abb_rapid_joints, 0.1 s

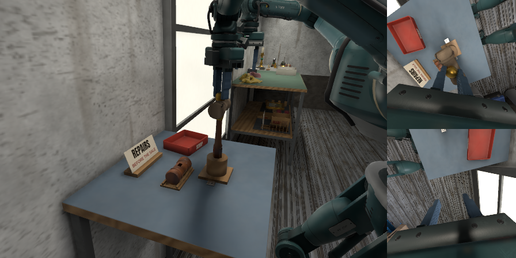R joints 141 54 -125 106 -61 92 133, 409 -277 305, -1 0 -100, 100 0 -1, 54. L joints 122 16 -108 95 120 -81 122, 423 23 256, 0 1 -100, -77 63 1, 25. Torso joints 375. Base. Camera 271 648 390, 32 -88 -35, -94 -35 2
T_ROB_R: MoveAbsJ [141.4,53.9,-125.1,106.1,-60.7,91.8,133.5], vmax, fine, tool0;
T_ROB_R: g_MoveTo 53.6;
T_ROB_L: MoveAbsJ [121.7,16.3,-108.0,94.8,119.9,-81.0,121.8], vmax, fine, tool0;
T_ROB_L: g_MoveTo 25.4;
Set_torso [374.7];
Set_base [0.0,0.0,0.0];

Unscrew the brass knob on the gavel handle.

T_ROB_R: MoveAbsJ [141.5,53.9,-125.1,106.0,-60.6,91.9,133.4], vmax, fine, tool0;
T_ROB_L: MoveAbsJ [125.5,15.0,-112.6,94.8,123.6,-77.5,149.3], vmax, fine, tool0;
T_ROB_L: g_MoveTo 14.5;
Set_torso [373.9];
